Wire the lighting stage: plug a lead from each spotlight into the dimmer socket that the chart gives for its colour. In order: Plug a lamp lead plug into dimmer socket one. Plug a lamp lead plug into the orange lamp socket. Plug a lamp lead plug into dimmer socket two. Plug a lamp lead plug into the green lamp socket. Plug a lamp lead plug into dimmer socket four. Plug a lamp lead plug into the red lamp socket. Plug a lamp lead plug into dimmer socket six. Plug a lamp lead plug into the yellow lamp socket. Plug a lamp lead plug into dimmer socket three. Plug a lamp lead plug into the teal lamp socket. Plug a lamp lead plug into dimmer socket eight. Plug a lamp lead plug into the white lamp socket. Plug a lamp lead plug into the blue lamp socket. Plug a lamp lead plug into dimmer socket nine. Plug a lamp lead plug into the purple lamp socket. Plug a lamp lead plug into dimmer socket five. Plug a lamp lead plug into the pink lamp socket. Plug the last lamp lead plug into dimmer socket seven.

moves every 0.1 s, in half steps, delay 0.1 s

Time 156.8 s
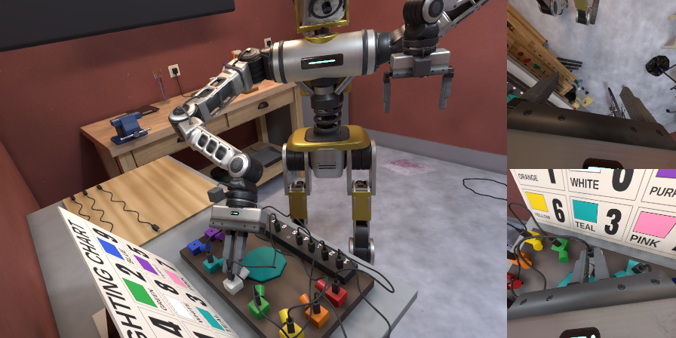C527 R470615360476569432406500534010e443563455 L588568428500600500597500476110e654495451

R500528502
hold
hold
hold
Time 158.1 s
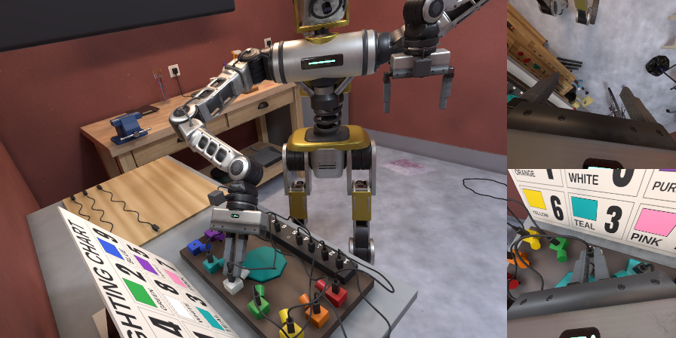C527 R470616360476570433406500534012e443563455 L588568427500600500597500476110e654495451

hold
hold
R500498502
R502490506
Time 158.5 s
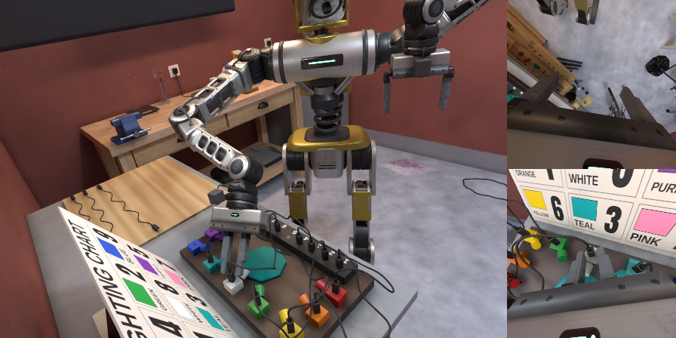C527 R470615360476570433406500534021e443563455 L588568428500600500597500476110e654495451

R505476514
R506456522500502498500
R504434530501508488500
R497416534500518474500
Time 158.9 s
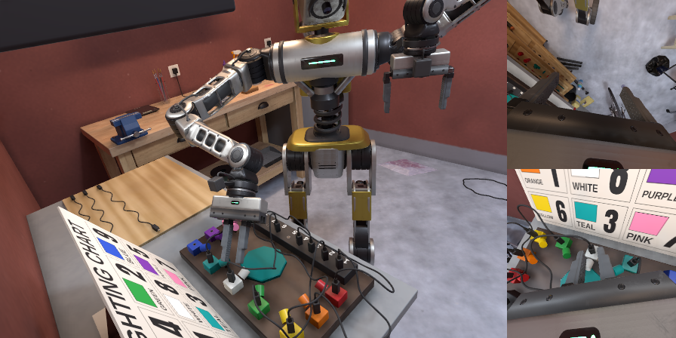C527 R472608364477570433406502535021e441561457 L588568428500600500597500476110e654495451

R481416540501528458500e461466535
R460430547501538444500
R440454555503546438500
R425484564507548435500
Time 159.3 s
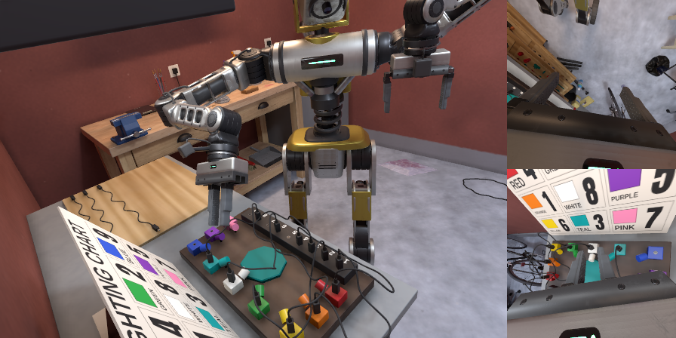C527 R464591375488578438428536559021e430555469 L588568428500600500597500476110e654495451

R415504569509548435506
R414512573511550437500
R414518573515552441500
R413524571517552442500
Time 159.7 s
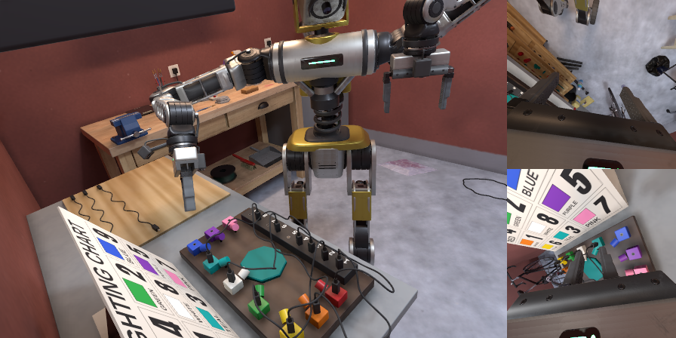C527 R448592389503583444470554579027e423554485 L588568428500600500597500476110e654495451

R417532569519552442500
R419542569522552444500
R421550569526552446500
R423554566528552446500
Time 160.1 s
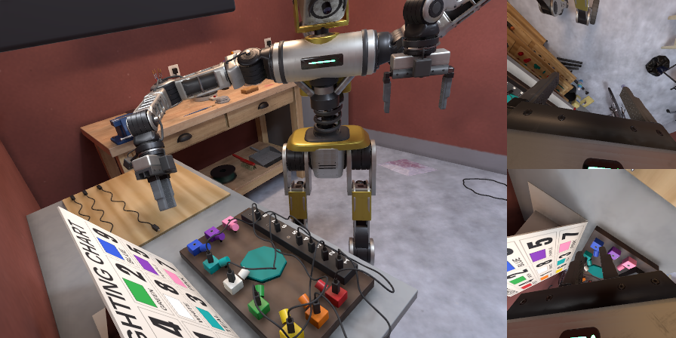C527 R428602406522586454532538587027e420551503 L588568428500600500597500476110e654495451

R425552564528550450500
R429550562529544458500
R442542551523534468500
R459530535514520481500
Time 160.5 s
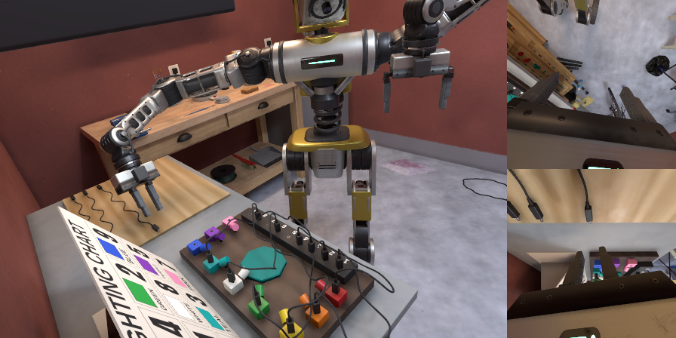C527 R414611418535585461565508575027e420551506 L588568428500600500597500476110e654495451

R478518520507510491500
hold
R498502500
hold
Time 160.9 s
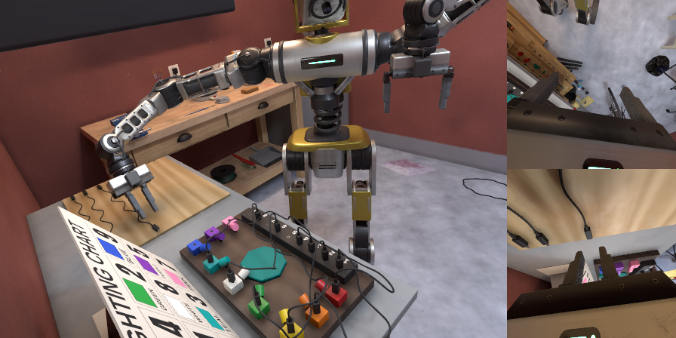C527 R410615422538585462571500571027e420552506 L588568428500600500597500476110e654495451

hold
R502510500493498493500
R502520498485498483500
R500532498480498480500
R500540498480498480500e507524487
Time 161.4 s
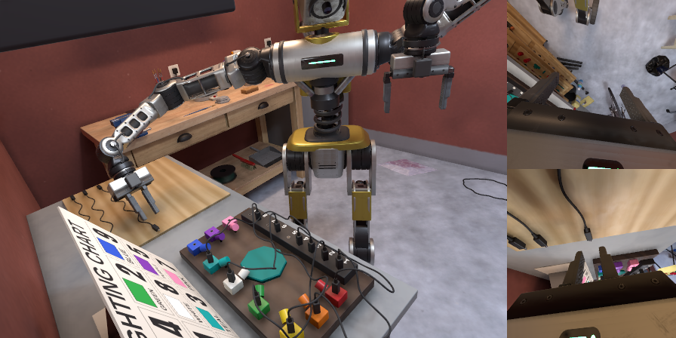C527 R410617422545578457570500572027e420555505 L588568428500600500597500476110e654495451

R502538500487500487500
R500530500
R500520500500500498500
R500510500
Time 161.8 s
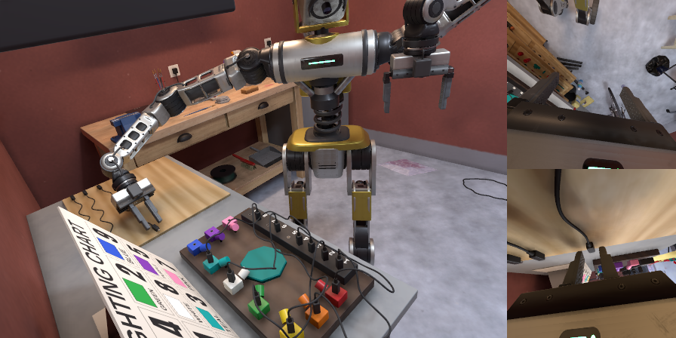C527 R410625422551571451569500572027e421559502 L588568428500600500597500476110e654495451

hold
hold
hold
R498500500500500500472
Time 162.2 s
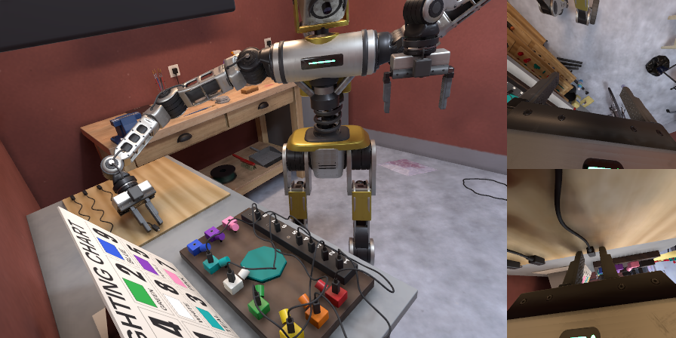C527 R410626421551571451569500572027e421559502 L588568428500600500597500476110e654495451

hold
hold
hold
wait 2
R500488500496496504500
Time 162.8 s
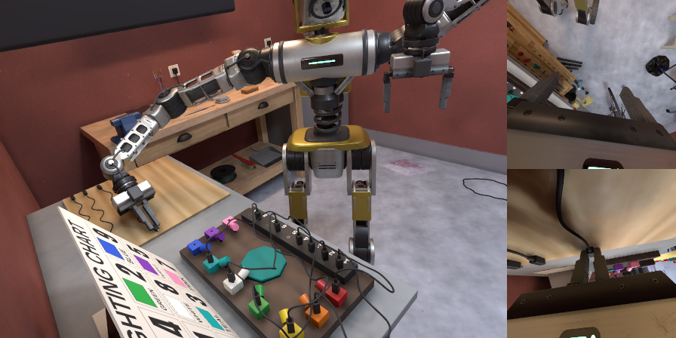C527 R410626421551571451569500572010e421559502 L588568428500600500597500476110e654495451

R502474500491490513500
R502458498480478526500
R506450496469466539500
R511450493462456551500
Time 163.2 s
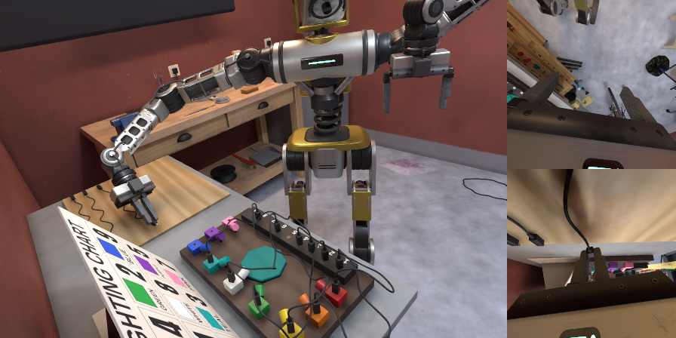C527 R410618421546573449555522581010e420554508 L588568428500600500597500476110e654495451

R519452488459450560500
R523452486461446561500
R525454486463446563500
R525456484465446565500
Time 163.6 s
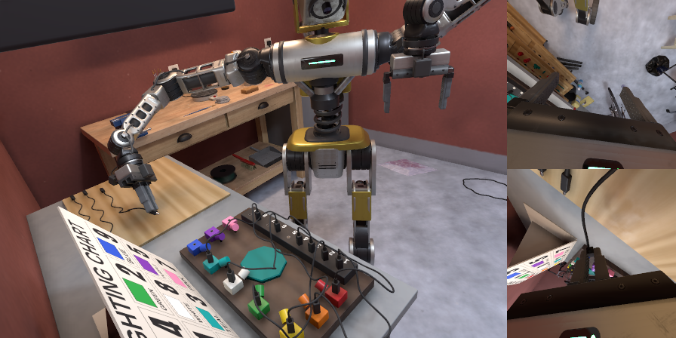C527 R415607418532575442501561580010e420546515 L588568428500600500597500476110e654495451

R527462484467446567500
R532474479471446567500
R538486477473446568500
R542498475475446568500
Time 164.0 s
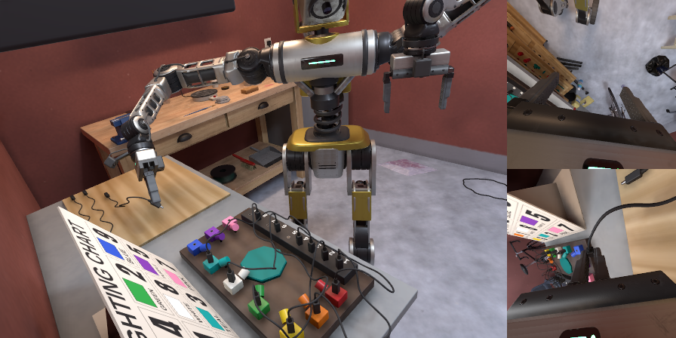C527 R421602414520575437447562557010e420542518 L588568428500600500597500476110e653495451

R544506474480446570500
R546512472484448572500
R546512472486452569500
R546510472489460557500
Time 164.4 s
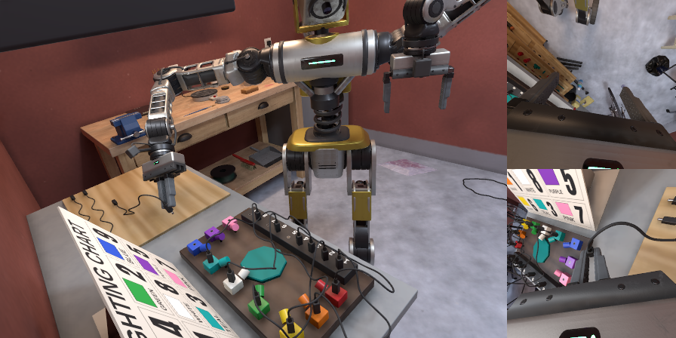C527 R431603408507573432406527519010e420545516 L588568428500600500597500476110e654495451

R544508474491470543500
R534506479496484524500
R523504486499494510500
R511502493
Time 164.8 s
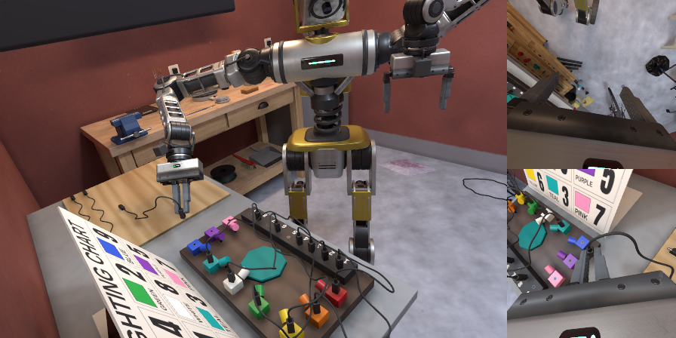C527 R440605403500571429400500500010e420552510 L588568428500600500597500476110e654495451

R504500498
R500500500500500500500
hold
hold
R505502488
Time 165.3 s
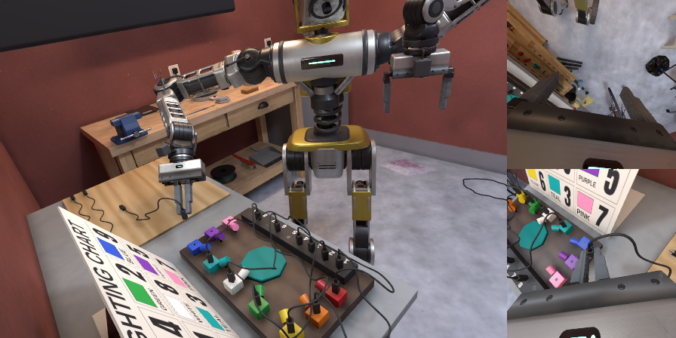C527 R440605403500570429400500500010e420552510 L588568428500600500597500476110e654495451

R512506473
R517508461
R519510456e507528457
R515520463
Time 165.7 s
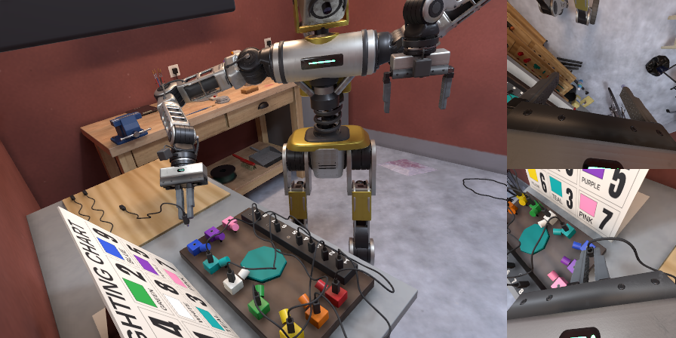C527 R442606398500571429400500500010e421556505 L588568428500600500597500476110e654495451

R512528473
R507530485
R504524494
R502522498
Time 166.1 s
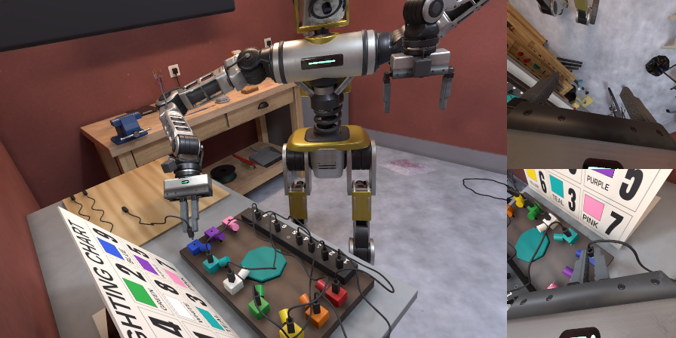C527 R445611391500571429400500500010e422562498 L588568428500600500597500476110e654495451

R500520500
R500520502
R498524502
R498526500
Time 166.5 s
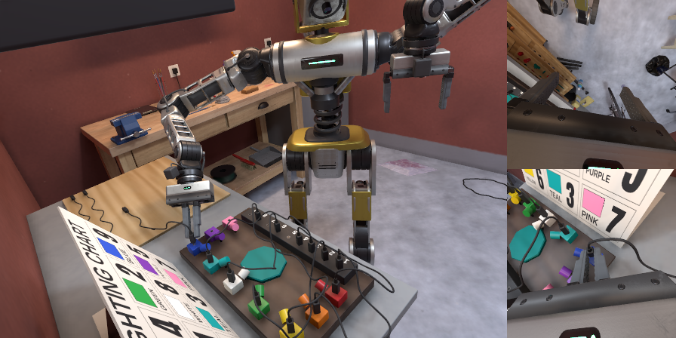C527 R445614391500570428400500500010e423563498 L588568428500600500597500476110e654495451

R498528500
R498528500
hold
hold
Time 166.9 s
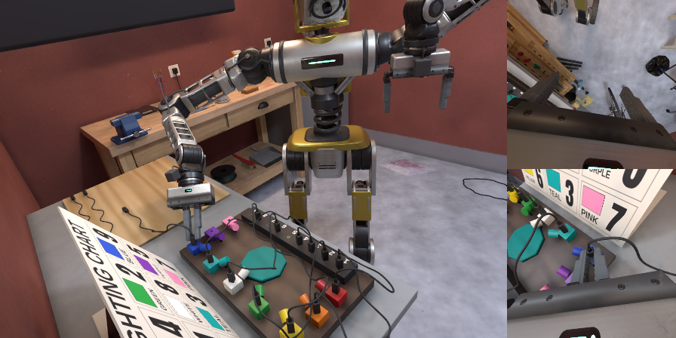C527 R445616391500569428400500499010e423564498 L588568428500600500597500476110e654495451

hold
R498508500
R498500502
R500498502
hold
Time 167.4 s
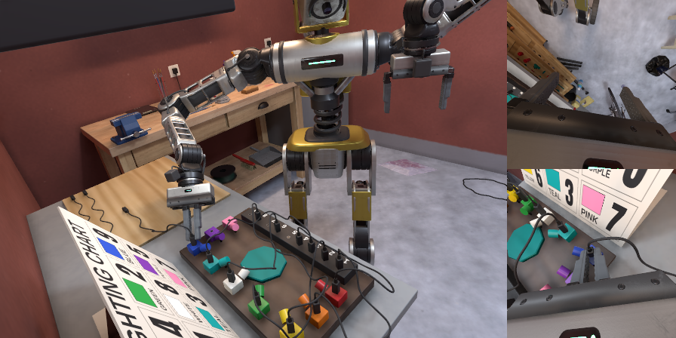C527 R445616391500570429400500500010e423564498 L588568427500600500597500476110e654495451

hold
R500498502500500500511
hold
hold
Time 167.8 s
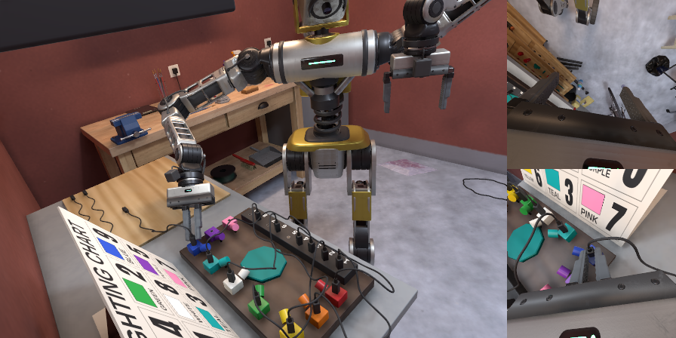C527 R445616391500570429400500500021e423564498 L588568427500600500597500476110e654495451

R498498500
R498496502
R500490506
R501476514
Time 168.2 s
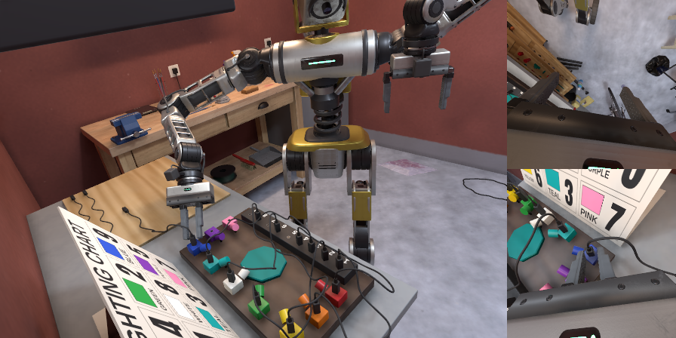C527 R445615392500570429400500500021e423564498 L588568428500600500597500476110e654495451

R500456524502498502500
R494432531508498505500
R489412533517494513500
R477418536526490520500
